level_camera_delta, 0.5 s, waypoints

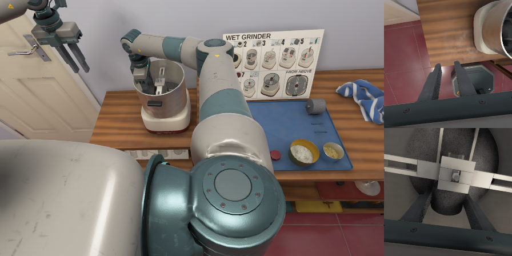R -236 677 652, 0 100 0, 0 0 -100, 69. L -451 482 603, 0 100 0, 100 0 -1, 30. Base. Camera 767, -5 83 55, 100 6 0

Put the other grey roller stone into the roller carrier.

R501503500501502500513 L500500501500500500500 B500499500
